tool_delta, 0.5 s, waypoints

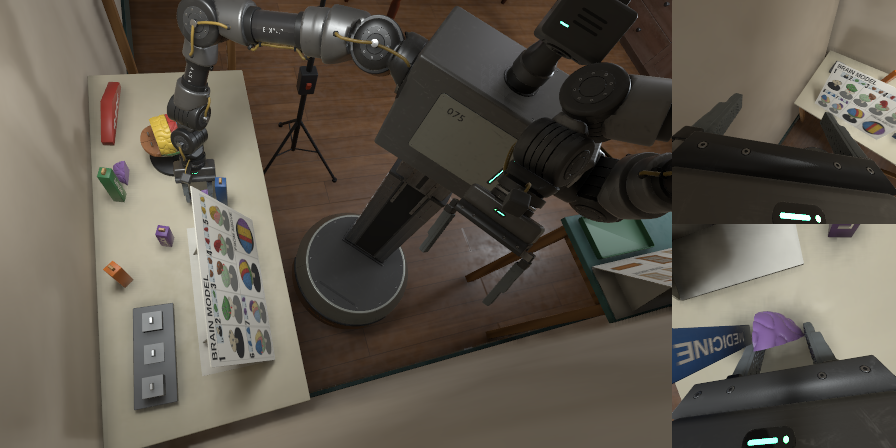R -180 1131 539, 8 91 -40, -98 0 -20, 53. L 302 524 168, -37 71 -61, -60 32 73, 110. Base. Camera 1955, 19 90 39, 98 -21 0

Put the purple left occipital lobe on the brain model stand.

R539495385495499512495 L500500500499500501500 B500500500
